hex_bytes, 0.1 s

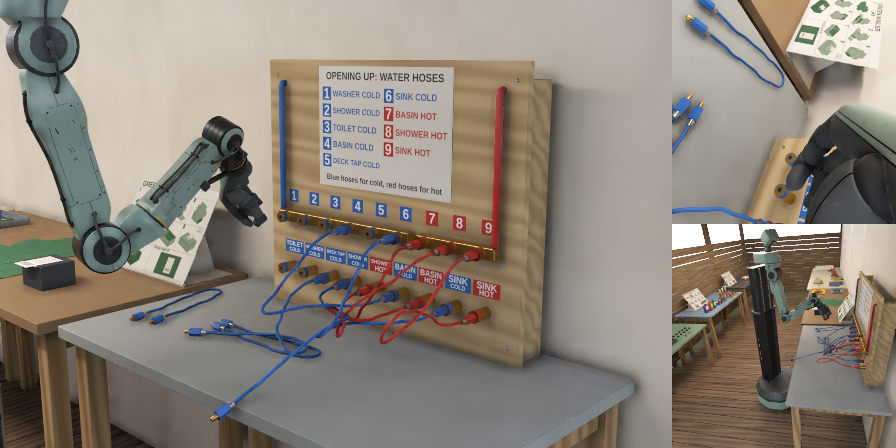R -186 400 1941, 55 83 12, -46 18 87, 19, tips 22 29 128, 23 83 130, 8 53 90, -14 49 80. Base. Camera 683, 0 20 98, 100 1 0

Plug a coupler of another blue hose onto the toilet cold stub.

800800800800800800D3D800800800800800800800800800800800800800800816
